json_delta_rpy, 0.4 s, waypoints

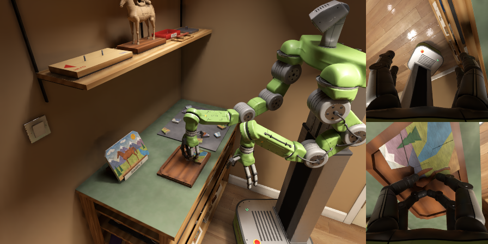R 595 -22 852, 4 3 -100, -62 79 0, 32, tips 18 -23 146, 18 25 147, -18 5 141, -18 -7 141. L 357 182 908, 0 0 -100, 49 -87 0, 126, tips 18 74 147, 18 -74 147, -18 -74 147, -18 74 147. Base. Camera 653 965 1680, -2 -85 -52, -100 1 1

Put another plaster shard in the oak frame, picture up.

{"right": {"position": {"x": -0.7, "y": -0.5, "z": 5.6}, "rotation": {"roll": 0.0, "pitch": 0.4, "yaw": 0.4}, "grip": 0.52, "thumb": {"thumb_x": 0.4, "thumb_y": -18.1, "thumb_z": 0.6}, "index": {"index_x": 0.0, "index_y": 16.0, "index_z": -0.4}, "middle": {"middle_x": 0.0, "middle_y": 33.9, "middle_z": 5.4}, "ring": {"ring_x": 0.0, "ring_y": -33.4, "ring_z": 5.8}}, "left": {"position": {"x": 0.1, "y": -0.6, "z": 0.1}}, "base": {"forward": 0.8, "left": 0.4, "turn_left": 0.0}}
